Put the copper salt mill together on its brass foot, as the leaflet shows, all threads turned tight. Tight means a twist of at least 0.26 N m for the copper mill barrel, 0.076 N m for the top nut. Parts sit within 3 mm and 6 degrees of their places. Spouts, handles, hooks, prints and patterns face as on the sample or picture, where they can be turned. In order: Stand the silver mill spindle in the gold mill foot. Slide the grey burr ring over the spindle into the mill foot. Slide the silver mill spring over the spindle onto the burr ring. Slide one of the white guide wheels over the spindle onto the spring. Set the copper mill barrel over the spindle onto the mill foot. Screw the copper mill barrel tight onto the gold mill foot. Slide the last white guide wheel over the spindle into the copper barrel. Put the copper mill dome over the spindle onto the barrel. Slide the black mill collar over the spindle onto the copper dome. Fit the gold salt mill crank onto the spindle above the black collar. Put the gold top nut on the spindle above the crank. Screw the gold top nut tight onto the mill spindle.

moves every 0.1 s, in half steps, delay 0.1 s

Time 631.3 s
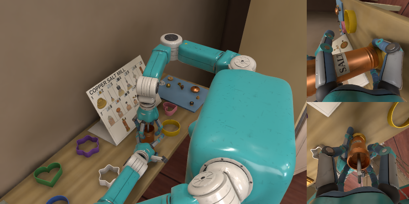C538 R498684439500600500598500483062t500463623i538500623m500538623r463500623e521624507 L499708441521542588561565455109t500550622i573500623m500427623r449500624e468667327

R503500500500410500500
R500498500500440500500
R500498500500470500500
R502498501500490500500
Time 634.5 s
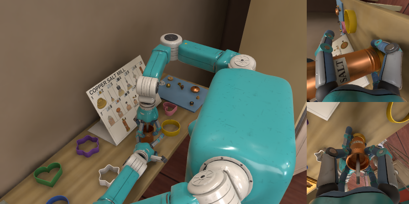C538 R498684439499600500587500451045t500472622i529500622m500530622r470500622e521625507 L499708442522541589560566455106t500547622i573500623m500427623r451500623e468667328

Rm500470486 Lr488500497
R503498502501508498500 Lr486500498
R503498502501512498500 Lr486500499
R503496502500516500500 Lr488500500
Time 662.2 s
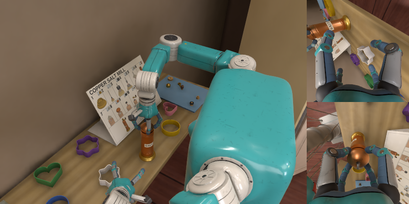C538 R497678437500600500485500599047t500470623i531500623m500531623r470500623e520626506 L479698389501558581552569450105t500546622i573500623m500427623r449500623e476632281

hold
R502506501
hold
hold
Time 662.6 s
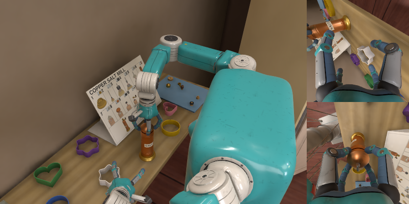C538 R497678437499600500485500599047t500471623i530500622m500531623r470500623e520626506 L479698389501558581552569450105t500546622i573500623m500427623r449500623e476632281

hold
R502500501
R502496501
R502496501
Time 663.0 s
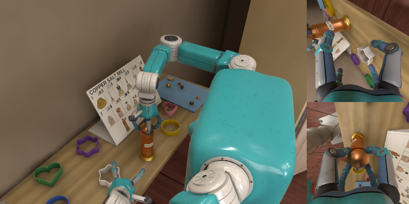C538 R497678437500600500485500599047t500470623i530500623m500531623r470500623e520626506 L479698389501558581552569450105t500546622i573500623m500427623r449500623e476633281

R503496502
hold
hold
R501500498
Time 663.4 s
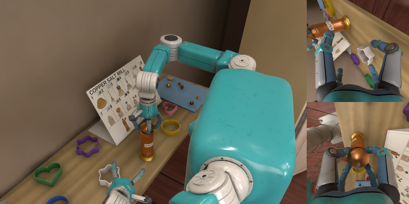C538 R498678438500600500485500599047t500470623i530500623m500531623r470500623e521626506 L479698389501558581552569450105t500546622i573500623m500427623r449500623e476632281

R501502498
R501502498
R501502498
hold
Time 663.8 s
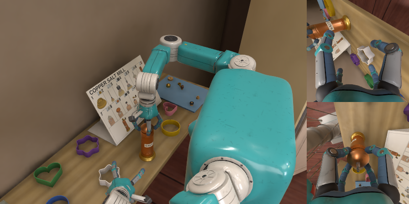C538 R497679438500600500485500599047t500470623i530500623m500531623r470500623e520626506 L479698389501558581552569450105t500546622i573500623m500427623r449500623e476632281

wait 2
R503498500t500507498i496500499m501488497r504500499
Rt500497502i509500503m501501502r495500502
Rt500476504i534500503m500519504r462500501
Rt500466502i553500493m500535501r441500490
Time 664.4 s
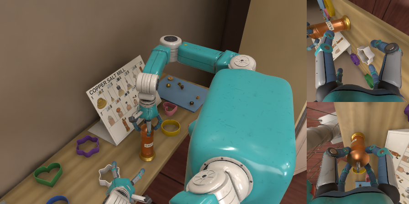C538 R498679437500600500485500599049t500469624i532500624m500531624r468500623e520627506 L479698389501558581552569450105t500546622i573500623m500427623r449500623e476632281

Rt500466498i549500487m500537498r445500483
Rt500478496i530500487r467500483
Rm500512497
Ri510500492r494500495
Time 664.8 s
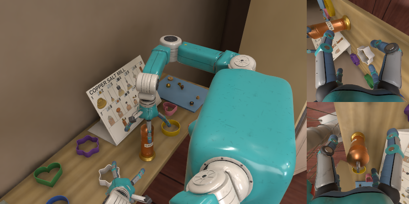C538 R498679438500600500485500599123t500431625i586500617m500568625r410500613e520627506 L479698389501558581552569450105t500546622i573500623m500427623r449500623e476632281

Ri508500494m500502499r498500498
R500486500t500509499m500493499r498500499
R500464500t500512500m500489500
R503444500t500511499m500489499
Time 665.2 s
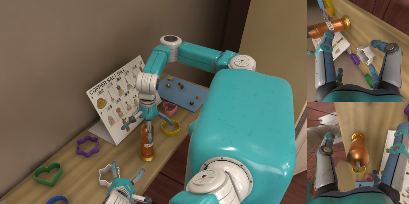C538 R498678438500600500485500599121t500433624i596500609m500567624r403500608e520625506 L479698389501558581552569450105t500546622i573500623m500427623r449500623e476632281

R503432500t500508500m500489500
R507438515t500507500m500489500
R509458542t500506500m500488500
R521480573t500505500m500489500
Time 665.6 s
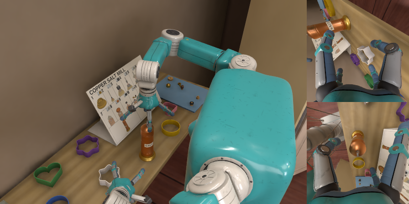C538 R498665440500600500485500599096t500444623i596500608m500554623r403500608e523618509 L479698388501558581552569450105t500546622i573500623m500427623r449500623e476632281

R533496601t500506500m500489498
R542506615t500507500m500488494
R550514618t500508500m500488491
R556520613t500508498m500488490
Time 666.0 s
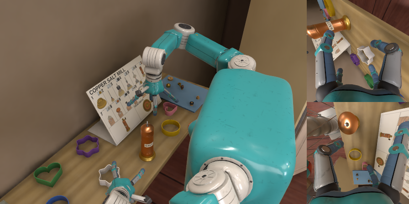C538 R505665462500600500485500599073t500452623i596500608m500539620r403500608e543619528 L479698389501558581552569450105t500546622i573500623m500427623r449500623e476632281

R560524611501502498500t500508496m500489493e631496564
R565528607501514498500t500509493m500490496e638488549
R569532603500530500500t500511491m500497499e646482535
R572536598500544500500t500512492m500496500
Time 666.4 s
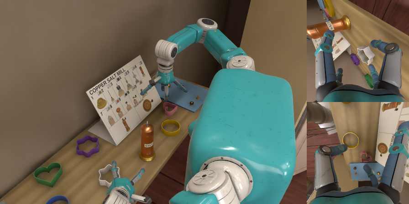C538 R519671486500600500492500600049t500463618i596500608m500526611r403500608e573617539 L479698389501558581552569450105t500546622i573500623m500427623r449500623e476632281

R576538593500554500500t500509495m500498500
R579544588502560501500t500507498
R582550585502564501500t500500501m500496498
R581556579500566500500t500503499i498500502m500485492r502500502
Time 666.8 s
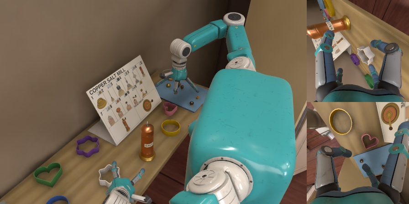C538 R535681506499600500533500594036t500475612i596500608m500524611r403500608e601609536 L479698389501558581552569450105t500546622i573500623m500427623r449500623e476632281

R581564572500564500500t500500499i499500500m500501500r501500500
R573576559501556498500t500502499m500504502
R561584545501544498500t500501500i501500499r499500499
R541578528500530500500i503500497r497500497
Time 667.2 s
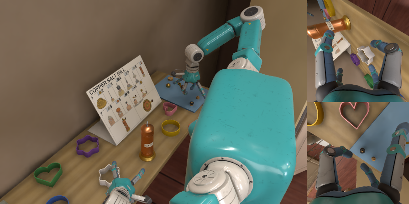C538 R552697520500600500571500571032t500476611i593500611m500521610r407500611e611604532 L479698388501558581552569450105t500546622i573500623m500427623r449500623e476632281

R519558511500516500500i503500497r497500497
R504534501500506500500i503500497r497500497
R500516500i502500498r498500498
R500504500i502500498r498500498
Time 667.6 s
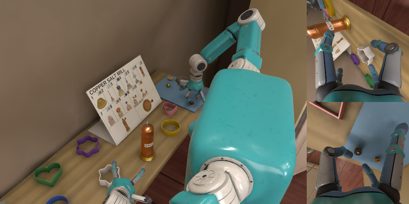C538 R556708523500600500578500563033t500476611i593500611m500523611r407500611e610608534 L479698389501558581552569450105t500546622i573500623m500427623r449500623e476632281

hold
Ri502500498r498500498
Ri502500498r498500498
Ri502500498r498500498
R498506499t500505500i504500496m500495500r496500496
R496518499
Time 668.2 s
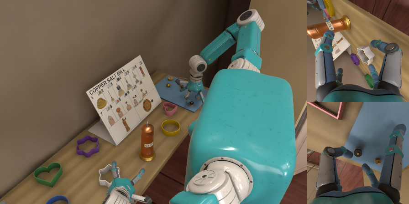C538 R555709523500600500578500563033t500477611i591500613m500523611r409500613e609608534 L479698389501558581552569450105t500546622i573500623m500427623r449500623e476632281

R494526501t500505500m500495500
R498526503t500504500m500495500
R500518500t500503500m500495500
Rt500504500m500495500
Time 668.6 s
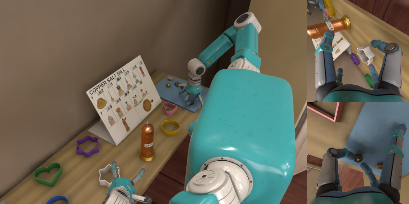C538 R555714523500600500578500563021t500483611i592500612m500517611r408500612e607613536 L479698389501558581552569450105t500546622i573500623m500427623r449500623e476632281

Rt500504500m500497500
Rt500501499m500497498
Rt500502497i502500498m500494496r498500498
Ri501500500r499500500
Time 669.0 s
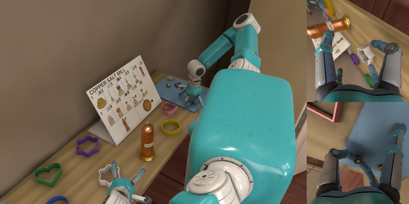C538 R554715523500600500578500563017t500484611i592500612m500515611r408500612e607613536 L479698389501558581552569450105t500546622i573500623m500427623r449500623e476632281

Rt500504498i499500500m500494497r501500500
Ri499500500r501500500
Ri497500502r503500502
R500492500i495500503m500493496r505500503
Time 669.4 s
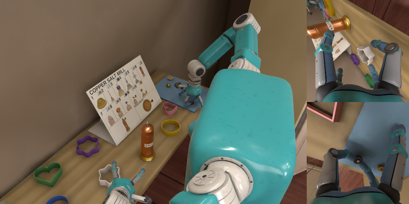C538 R554715523500600500578500563017t500484611i590500613m500515611r410500613e607613536 L479698389501558581552569450105t500546622i573500623m500427623r449500623e476632281

R500476500t500505497i495500504m500492495r505500504
R495450496500496500500i494500504m500491495r506500504
R484420488502486501500i494500503r506500503
R465404474500474500500t500506496i494500503m500491494r506500503
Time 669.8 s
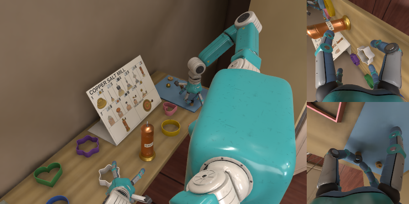C538 R554709523500600500577500564017t500485611i585500617m500514611r415500617e609610535 L479698389501558581552569450105t500546622i573500623m500427623r449500623e476632281

R443402456500464500500i494500503r506500503
R428412439500458500500
R422422428500452500500i496500502r504500502e431534526
R418430420498446499500e404540529
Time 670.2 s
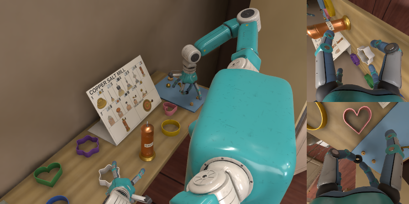C538 R540688512500600500555500583016t500485611i578500620m500514611r422500620e602610537 L479698389501558581552569450105t500546622i573500623m500427623r449500623e476632281

R420438414500442500500e385542522
R422446408500440500500e368538510
R426450401500440500500 Le498496503
R428452395500440500500
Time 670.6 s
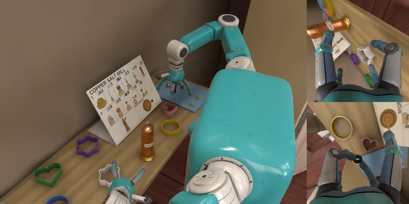C538 R525676495500600500520500598016t500485611i576500621m500514611r424500621e582616539 L479698389501558581552569450105t500546622i573500623m500427623r449500623e476633281

R433458391500440500500
R439464388500442500500
R442468383500446500500
R447474379500450500500
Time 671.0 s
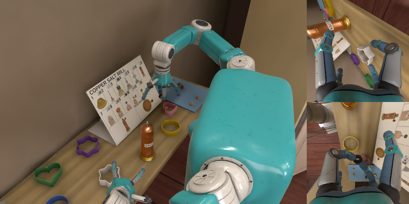C538 R510667472500600501475499597016t500485611i576500621m500514611r424500621e550620532 L479698389501558581552569450105t500546622i573500623m500427623r449500623e476632282

R454480377500454500500
R465490385499462502500
R477500403497472500500
R489512435497484500500
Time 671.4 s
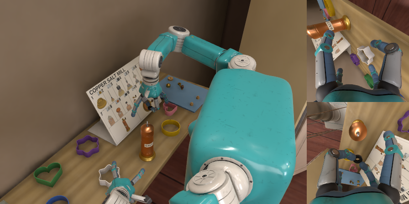C538 R499664444500600501442499582016t500485611i576500621m500514611r424500621e523620509 L479698388501558581552569450105t500546622i573500623m500427623r449500623e476632282

R495518469499492502500
R500520493
R500514500
R501506498
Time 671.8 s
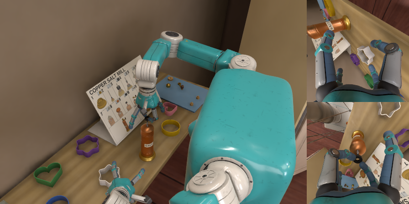C538 R498668438500600500438500578016t500485611i576500621m500514611r424500621e520622506 L479698389501558581552569450105t500546622i573500623m500427623r449500623e476632282

R501500498500500500500
R503500500
hold
hold
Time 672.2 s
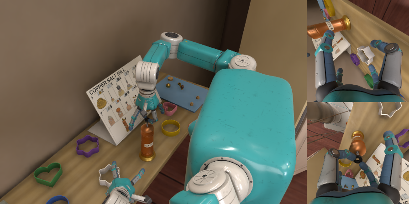C538 R498669438500600500437500578016t500485611i576500621m500514611r424500621e520623506 L479698389501558581552569450105t500546622i573500623m500427623r449500623e476632282

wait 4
R500498500
R502502501
R502508501
R501518498
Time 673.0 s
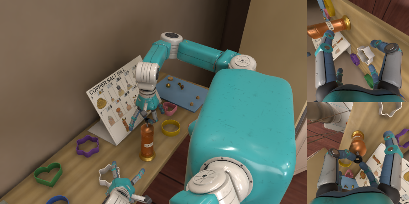C538 R497670438500600500438500578016t500485611i576500621m500514611r424500621e520623506 L479698389501558581552569450105t500546622i573500623m500427623r449500623e476632282

R501524498
R503522500
R502516501
R501508498
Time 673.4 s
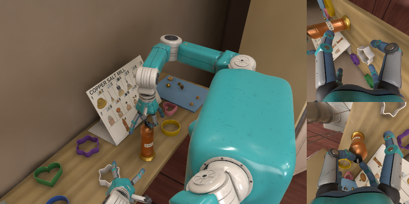C538 R497675438500600500438500578016t500485611i576500621m500514611r424500621e520626506 L479698389501558581552569450105t500546622i573500623m500427623r449500623e476632282

R501502498
hold
hold
hold
Rt500503499i499500501m500493497r501500501
